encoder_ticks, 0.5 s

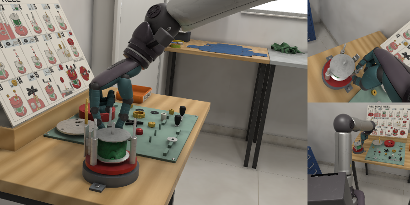R joints 15 29 -12 87 47 48 -58, 602 -118 80, -7 19 -98, 98 18 -3, 9, tips 15 30 124, 15 64 126, 6 43 73, -10 40 66, -22 40 58. Torso joints 521. Base. Camera 588 554 339, -10 -95 -29, -99 8 8
2214,2383,1909,3036,2583,2599,1391,9,15,30,124,15,64,126,6,43,73,-10,40,66,-22,40,58,521,0,0,2048

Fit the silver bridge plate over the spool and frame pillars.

2198,2389,1885,2940,2492,2645,1388,62,15,-6,124,15,99,126,6,43,74,-10,41,66,-21,39,60,521,0,0,2048
